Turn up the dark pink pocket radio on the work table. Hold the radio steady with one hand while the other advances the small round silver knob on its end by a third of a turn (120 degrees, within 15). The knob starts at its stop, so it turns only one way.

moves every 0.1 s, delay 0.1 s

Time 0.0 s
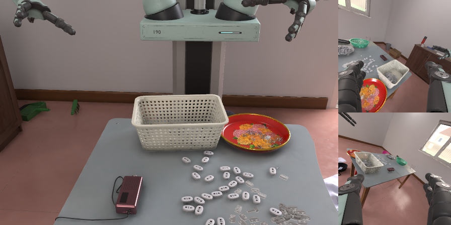C529 R393565533554526420429462441153t500408677i515590678m485590678e398475619 L576556506420526446440464572152t500592677i515409678m485409678e632456578

hold
R503499496t500504500i500497500m500497500 L497499499t500496500i500504500m500504500
R508499488t500507500i500493500m500493500 L493499497t500493500i500508500m500508500
R515499479502501500500t500510500i500490500m500490500 L488498494500500499500t500490500i500510500m500510500
R520498472503503500500t500510500i500490500m500490500 L484498492500500498500t500490500i500510500m500510500
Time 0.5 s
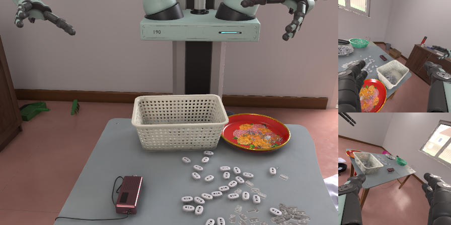C529 R396565530553526420429462441148t500414677i515585679m485585679e399475618 L574556505420526446440464572148t500586677i515416678m485416678e632456577

R525497466506506499500t500509500i500490500m500490500 L480497491499499496500t500491500i500510500m500510500
R529497460509509499500t500507499i500490499m500490499 L477496489498499494500t500493500i500510500m500510500
R531497457511510499500t500506499i500490499m500490499 L474495488498499492500t500494500i500510500m500510500
R532497456511511499500t500506500i500490500m500490500 L474496488498499492500t500494500i500511500m500511500
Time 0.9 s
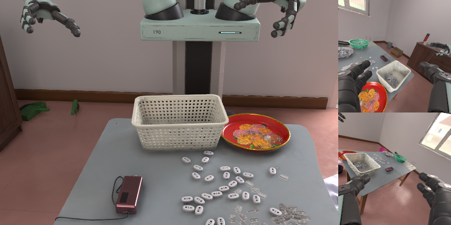C529 R407564514546533418423469444123t500425677i515571678m485571678e405469613 L565554500422531445438470572124t500575677i515429678m485429678e628454577

R531498456511512499500t500507500i500490500m500490500 L474496489498498492500t500493500i500511500m500511500
R531498456512512499500t500508500i500489500m500489500 L475496488498498492500t500493500i500511500m500511500
R531498456512511499500t500508500i500488500m500488500 L474495488498499492500t500492500i500511500m500511500
R532499456512511499500t500508500i500488500m500488500 L474495488498499492500t500492500i500511500m500511500
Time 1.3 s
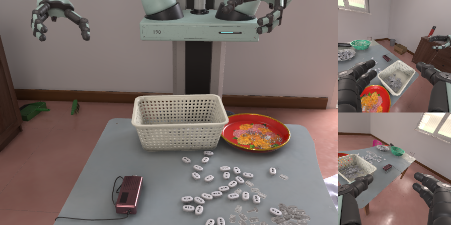C529 R420564496534546418414479453102t500434677i515558678m485558678e414463605 L554553495427538443433479572103t500567677i515442678m485442678e621451578

R531500455512512499500t500508500i500495500m500495500 L474495488499499492500t500491500i500511500m500511500
R531500455512512499500t500509500i500496500m500496500 L474496489499499492500t500491500i500512500m500512500
R531501455511511499500t500509500i500498500m500498500 L474496488498498492500t500491500i500512500m500512500
R531502455511511499500t500500501i500497500m500497500 L474496488498498492500t500491500i500512500m500512500
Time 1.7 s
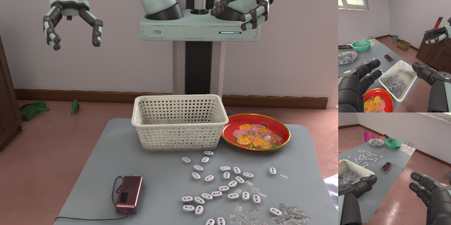C529 R434564477522559422407488465084t500444677i515550678m485550678e422461595 L543551489433545442431488571078t500556677i515456678m485456678e615449578

R527503460510510499500t500511499i500488499m500488499e505513473 L477496490498499493500t500491500i500512500m500512500
R520501469508508500500t500502500i500499500m500499500e495516480 L483497493499499494500t500490500i500512500m500512500
R513500476506506500500t500500499e495515483 L486497494499499495500t500489500i500512500m500512500
R513501478505505500500t500499500e502512481 L487497495499499496500t500489500i500506500m500506500
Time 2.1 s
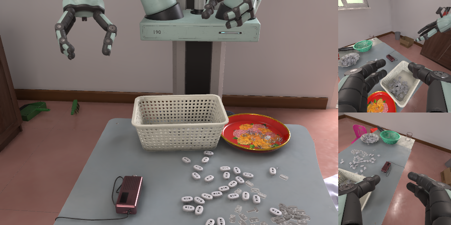C529 R445566462513569429403493476072t500450677i515544678m485544678e425466584 L535550485438551440429497570052t500545677i515470678m485470678e608447577

R518503471506507499500 L485498493499499496500t500489500i500506500m500506500
R524505462509509499500 L480497490498499494500t500489500
R527508457510510499500i500501500m500501500 L476496488498499492500t500489500
R528510457510511499500 L475496488498499492500t500494500
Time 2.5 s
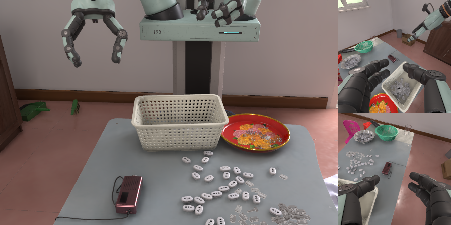C529 R453568449507577436401497485076t500450677i515548678m485548678e427473573 L527549482443554438428504569032t500531677i515477678m485477678e601447576

R526510461509510499500 L477497490498499493500t500498499
R523512466508509500500 L480497491499499494500t500497500
R519513469508508500500 L481497492499499494500t500497500
R518514471507507499500 L482497492499499495500
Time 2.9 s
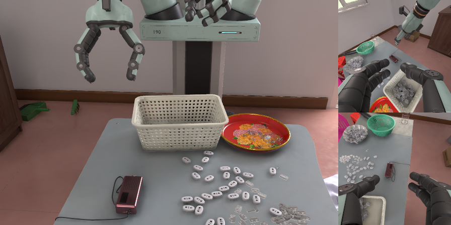C529 R465574432499586449400500500076t500450677i515548678m485548678e443490551 L517548476450559437428513568025t500525677i515477678m485477678e586446576

R516517473505505500500 L482497492498499495500e469500506
R514520475503504500500 L483497492498499495500e469501506
R513522477502503500500 L483497493499499496500e472502505
R510525480501502500500 L484497492499499497500e476503503
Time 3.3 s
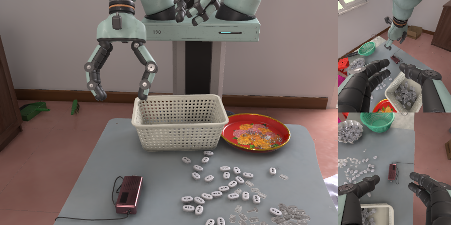C529 R471581423497589454400500506076t500450677i515548678m485548678e453502542 L511547473454561435429518568024t500524677i515478678m485478678e577446577

R507526485 L485498493e480504501
R503522491 L487498495e486503500
R501514495 L492498497e491502500
R500506498
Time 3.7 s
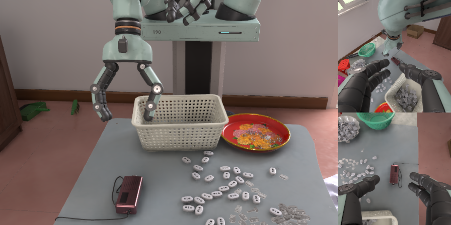C529 R474591418497589455400500507076t500450677i515548678m485548678e461516536 L505546470456562435429520567024t500524677i515478678m485478678e569448577

hold
L500500500
hold
R500501500 L500501500
R500506500e500506500 L500506500e500506500
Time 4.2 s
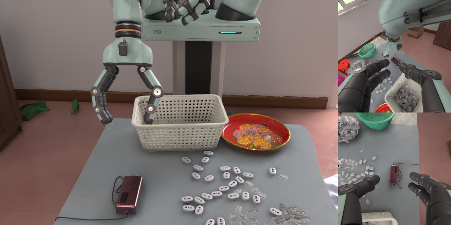C529 R473592418497589455400500507076t500450677i515548678m485548678e462517536 L505546470456561434429520567024t500524677i515478678m485478678e568448577

R500513500e500514500 L500513500e501513500
R500520500e500520500 L500520500e500519500
R500524500e500523500 L500524500e497522500
R500526500e500524500 L500526501e496523499
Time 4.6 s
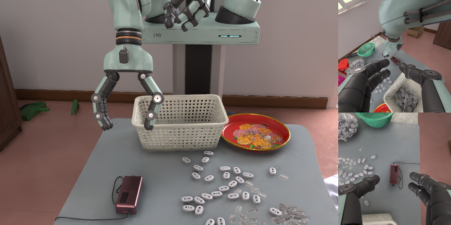C529 R473599417497589455400500507076t500450677i515548678m485548678e462525536 L505553470456561434429520567024t500524677i515478678m485478678e567455577

R500523500e500522500 L500523500e498522500
R501522500e500521500 L500521500e500521500
R501520500e500521500 L500520500e501521500
R500521500e500522500 L500521500e500521500
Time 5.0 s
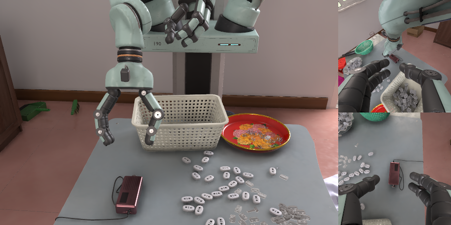C529 R473608417497589455400500507076t500450677i515548678m485548678e462532536 L505562470456561434429520567024t500524677i515478678m485478678e567462577

R500521500e500521500 L500521500e500521500
R500520500e500520500 L500520500e501521500
R500519500e500520500 L500520500e501521500
R500517500e500520500 L500517500e503520501
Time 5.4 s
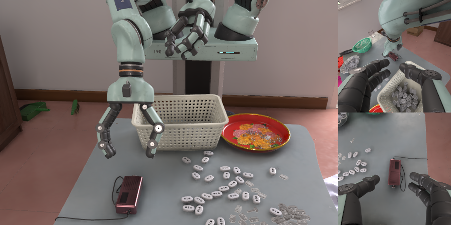C529 R473618417497589455400500507076t500450677i515548678m485548678e462543536 L505572470456561434429520567024t500524677i515478678m485478678e567474577

R500512500e500516501 L500512500e505517502
R500505500e500508500
hold
hold
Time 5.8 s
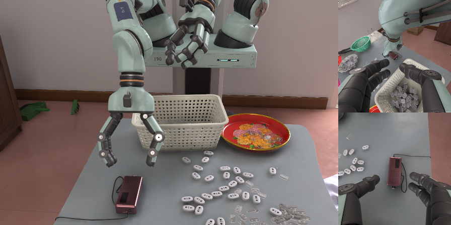C529 R474622417497589455400500507076t500450677i515548678m485548678e462547536 L505576470456561434429520567024t500524677i515478678m485478678e568478577

hold
hold
R500507499501501500500t500502500i500498500m500498500
R500516498t500505500i500495500m500495500
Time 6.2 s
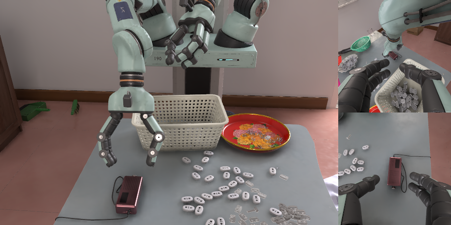C529 R473622417497589455400500508076t500450677i515548678m485548678e462549535 L505576470456561434429520567024t500524677i515478678m485478678e568478577

R500523496502500500500t500505500
R499524495t500501500i500499500m500499500
R500525495501501500500t500506499i500495499m500495499
R499522496501501500500t500502500i500498500m500498500
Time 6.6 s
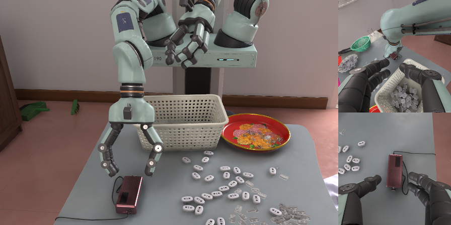C529 R473632416497590457400500508068t500454677i515544678m485544678e469561533 L505576470456561434429520567024t500524677i515478678m485478678e568478577

R499518497t500505500i500496500m500496500e529537498
R499511499t500500501i500499501m500499501e523527499
hold
Rt500499500
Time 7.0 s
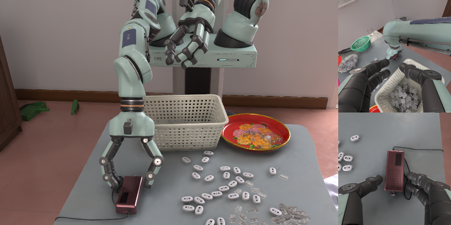C529 R473638415497591458400500509061t500458677i515541678m485541678e477571533 L505576470456561434429520567024t500524677i515478678m485478678e568478577

hold
hold
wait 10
R501500500
hold
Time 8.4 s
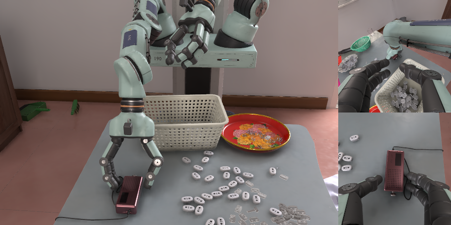C529 R473638415496591458400500509062t500457677i515541678m485541678e477571533 L505576470456561434429520567024t500524677i515478678m485478678e568478577

R500501500i500499500m500499500
R499503500t500505499i500496499m500496499
R500504500t500501500i500498500m500498500
Rt500504500i500496500m500495500
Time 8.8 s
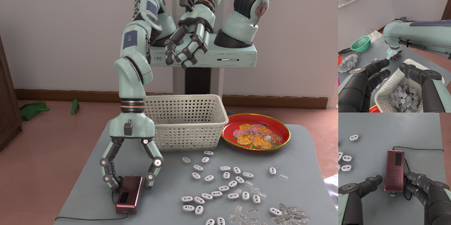C529 R473638415496591458400500509060t500458676i515540678m485540678e477571533 L505576470456561434429520567024t500524677i515478678m485478678e568478577

Rt500504500i500495500
R501502500500500500500i500495500m500495500
Rt500504500i500495500m500495500
Rt500504500i500495500m500495500
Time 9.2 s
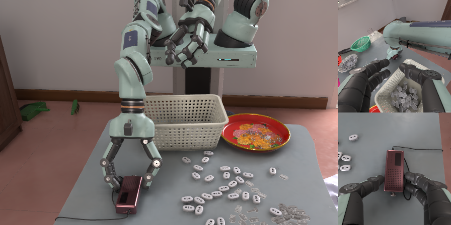C529 R473639415496591458400499509052t500462676i515535678m485538678e478572533 L505576470456561434429520567024t500524677i515478678m485478678e568478577

Rt500499500i500499500m500495500
Rt500499500m500495500
Rm500495500
Rm500495500
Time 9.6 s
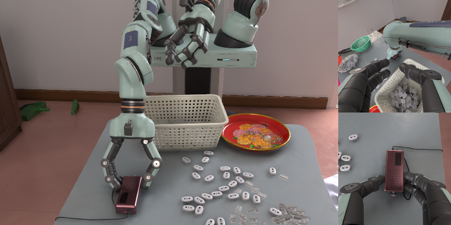C529 R473639415495591458400499509049t500463676i515534678m485534678e478572533 L505576470456561434429520567024t500524677i515478678m485478678e568478577

Rt500506499i500495499m500496499
Rt500518495i500486496m500487496
Rt500529490i500477493m500478493
Rt500531489i500475492m500476493
Rm500476493
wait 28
R501500500e495496500
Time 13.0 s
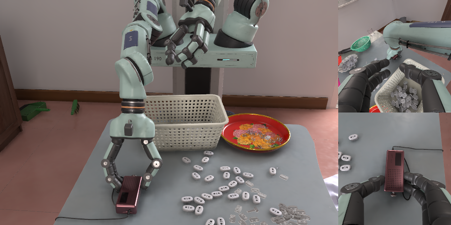C529 R473639415495591458400499509044t500466676i515532678m485532677e478572533 L505576470456561434429520567024t500524677i515478678m485478678e568478577

R501493501e483482500 L499501499
R501485503 L499502498
R501474507500501499500 L498503497
R502466511501502497500 L497503496e493503497
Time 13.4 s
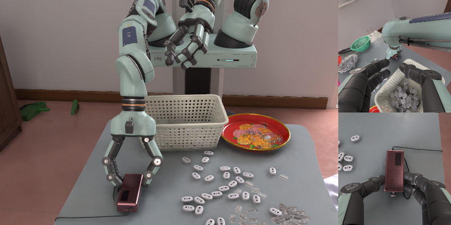C529 R473635416495591458400499509044t500466676i515531678m485532677e468560533 L504576469456561434429520567024t500524677i515478678m485478678e567479576

R503466512503505493500 L496505494e491504496
R502472512506508489500 L495506493500500499500
R504478510507510487500 L495506493
R504480510507511486500 L495506493
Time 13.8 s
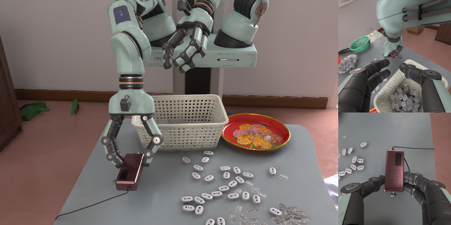C529 R475622421502593463402510518044t500466676i515531678m485532677e465552534 L502579467456562435429521567024t500524677i515478678m485478678e564481574

R504480511507512486500e505508499 L495505493
R503481512507512486500e504507498 L495506493
R503482514508512486500e503505500 L496506493
R504482514507512486500e496498500 L496506493
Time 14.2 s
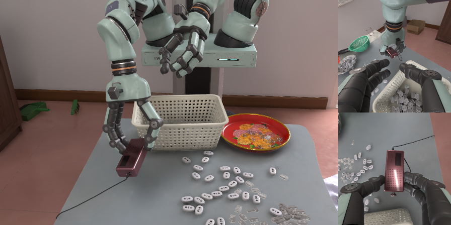C529 R477615424514594470409524533044t500466676i515531678m485532677e466554534 L501581464457562435429521567024t500524677i515478678m485478678e562482572

R505484515507512486500e483493502 L495505493
R505484516507511486500e474491505 L495506494
R506484516507511486500e469493507 L495505493
R506486516507511486500e468496508 L495506493
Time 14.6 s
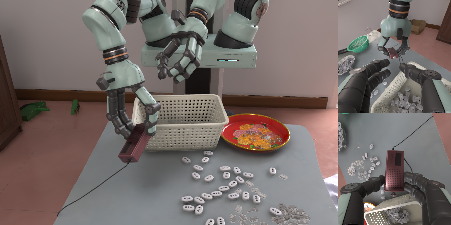C529 R479607431529593477424537553044t500466676i515531678m485532677e456551536 L498584461457562435429521567024t500524677i515478678m485478678e560486568

R506486516507511486500e467498510 L495506493
R507488517507511487500e467502511 L495506494
R507488516506510488500e469503511 L496505494
R507490515505508490500e474506509 L497504494
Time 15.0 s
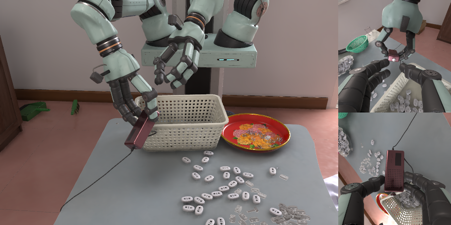C529 R482602437542589480440543567044t500466676i515531678m485532677e445550539 L496586458457562435429521567024t500524677i515478678m485478678e558488566

R506492513504505493500 L497503496
R506493512502503495500 L498502498
R504495508 L499500499
R502498504501500499500
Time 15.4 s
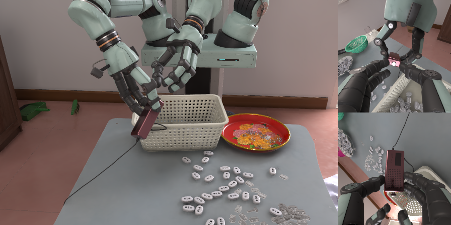C529 R485598443549585481451545575044t500466676i515531678m485532677e435551543 L495588456457562435429521567024t500524677i515478678m485478678e557490564

R501499500
hold
hold
L500500500
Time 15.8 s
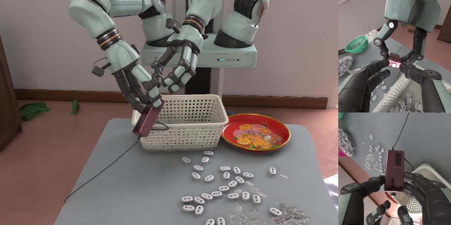C529 R485598444550585481452545575044t500466676i515531678m485532677e435551544 L495588456457562434429521567024t500524677i515478678m485478678e557490564

hold
hold
hold
hold
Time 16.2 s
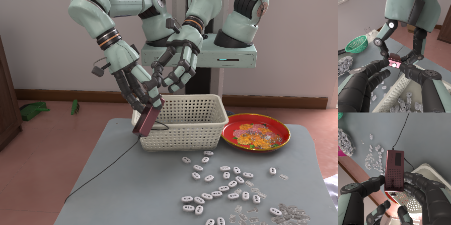C529 R485598444550585481452545575044t500466676i515531678m485532677e435551544 L495588456457562434429521567024t500524677i515478678m485478678e557490564

hold
hold
hold
hold
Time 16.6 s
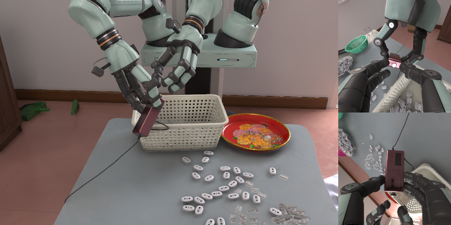C529 R485598444550585481452545575044t500466676i515531678m485532677e435551544 L495588456456562434429521567024t500524677i515478678m485478678e557490564

hold
hold
hold
hold
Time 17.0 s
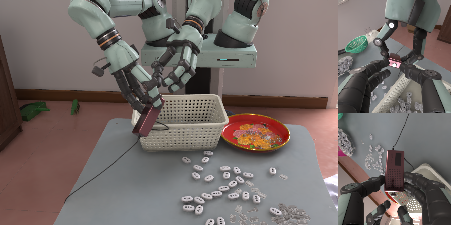C529 R485598444550585481452545575044t500466676i515531678m485532677e435551544 L495588456456562435429521567024t500524677i515478678m485478678e557490564

L499502498t500498499i500502499m500502499
L498505496t500498500i500502500m500502500
R500500500 L495509492
L493511490499500499500
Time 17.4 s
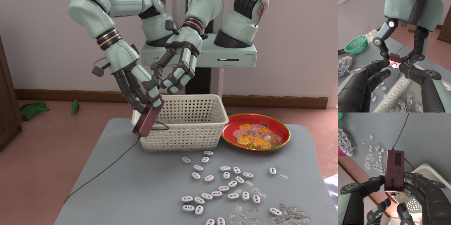C529 R485598444550585481452545575044t500466676i515531678m485532677e435551544 L495589455456562434429521567021t500522677i515479678m485479678e557491563

L495509492
hold
L500500499
hold
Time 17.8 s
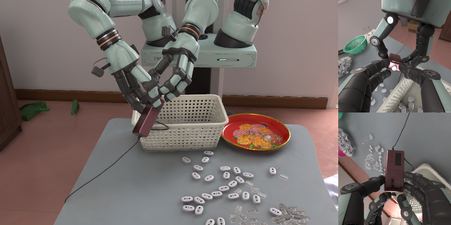C529 R485598444550585481452545575044t500466676i515531678m485532677e435551544 L493592452457562434429522567020t500522677i515479678m485479678e554494561

Lt500497500i500502500m500502500
Lt500494500i500506500m500506500
hold
Lt500494500i500506500m500506500
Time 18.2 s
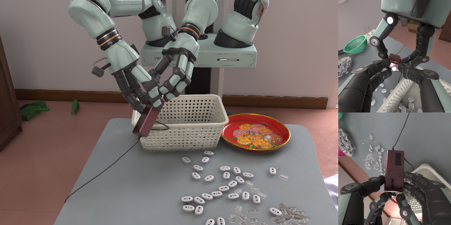C529 R485598444550585481452545575044t500466676i515531678m485532677e435551544 L493592452457562434429522567013t500518677i515483678m485483678e553494561

Lt500494500i500506500m500506500
Lt500497500i500506500m500506500
Lt500500499i500506499m500501499
Lt500496498i500501499m500503498
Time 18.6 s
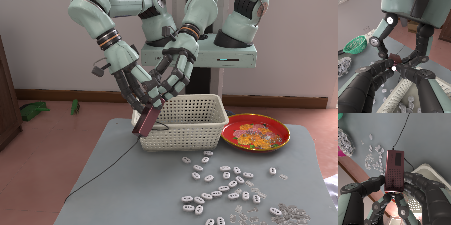C529 R485598444550585481452545575044t500466676i515531678m485532677e435551544 L493592452457562434429522567004t500514678i515489679m485487679e553494561

Lt500492497i500502498m500505497
hold
Lm500505499
Lt500495498
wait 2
L499501498
L498504495
L497505494
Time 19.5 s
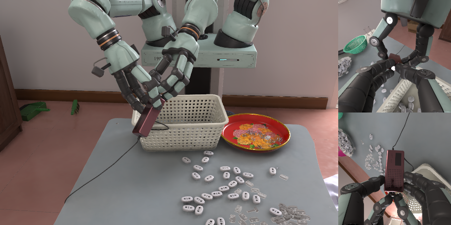C529 R485598444550585481452545575044t500465676i515531678m485531677e435551543 L492592452457562434429522567000t500512676i515492676m485488678e553494560

L498504495
L498503496497503497500
L498503497493510490500
L497504497490514485500
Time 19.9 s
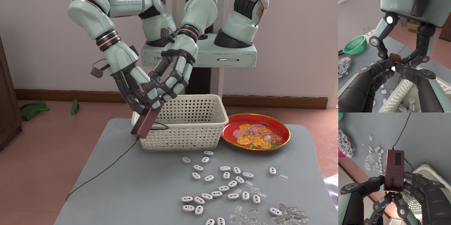C529 R484598443549585481452545576044t500465676i515531678m485531678e435551543 L492593451457562434431524568000t500512676i515492676m485488678e553495560

L497504497488516483500
L497504498488516483500
L497504498488516483500
L497504497490513487500
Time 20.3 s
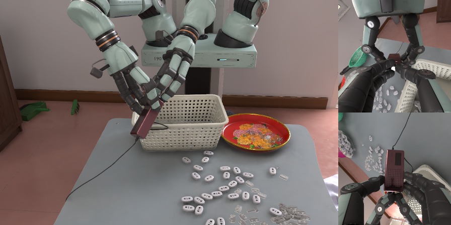C529 R484598443549585481453545576044t500465676i515531678m485531678e435552543 L492594451457562434458551575000t500512676i515492676m485490677e548496562

L497503497495507493500
hold
L497502497499501500500
L497502497
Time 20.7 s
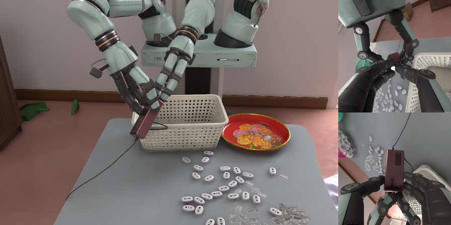C529 R484598443549585481453545576044t500465676i515531678m485531678e435552543 L492594451457562434470559575000t500512676i515492676m485490677e547496563

hold
hold
L497502497497504496500
L497503498492511489500
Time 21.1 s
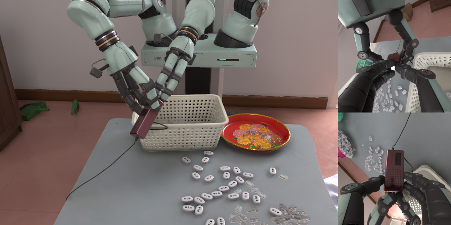C529 R484598443549585481453545576044t500465676i515531678m485531678e435552543 L492594451457562434471559575000t500512676i515492676m485490677e546496563

L496503498491512488500
L496503497495507493500
hold
L497502497
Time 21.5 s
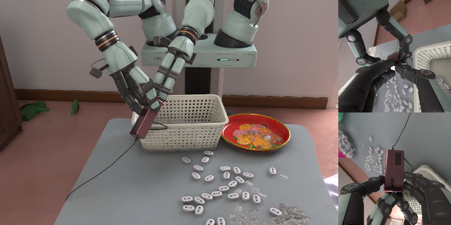C529 R484598443549585481453545576044t500465676i515531678m485531678e435552543 L491594451457562434488568572000t500512676i515492676m485491677e543497564

hold
L500499500t500497499i500499500m500499500
L499499500t500502500i500494501m500495501
L498499501t500509500i500488501m500489501
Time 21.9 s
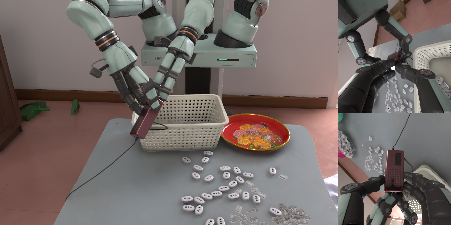C529 R484598443550585481452545576044t500465676i515531678m485531678e435551543 L492594452457562434489569572000t500512676i515492676m485491677e543497565

L499498502t500511501i500488502m500488502
L500497504501499502500t500510501m500488502
L501497503503496505500t500508501
L501497502505493508500t500502500i500498500m500498500
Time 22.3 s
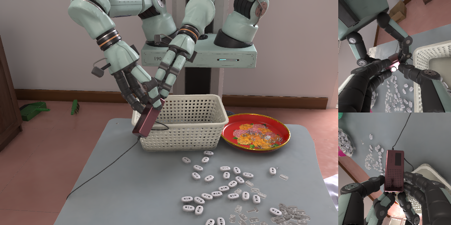C529 R485598444550585481452545575044t500465676i515531678m485531678e435551544 L492593452457562434488568572019t500522676i515480678m485480678e543496566

L502497501507491510500
L502497502507490511500t500498500
L501497502507490511500m500501500
L500497502507490511500
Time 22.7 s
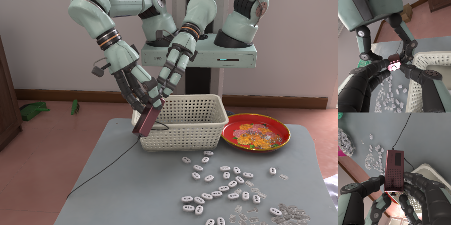C529 R485598444550585481452545575044t500465676i515531678m485531678e435551544 L493592453457561434469559575024t500524677i515478678m485478678e546494565

L502497501507490511500
L502497501507490511500
L501497501507490511500
L501498501508490511500
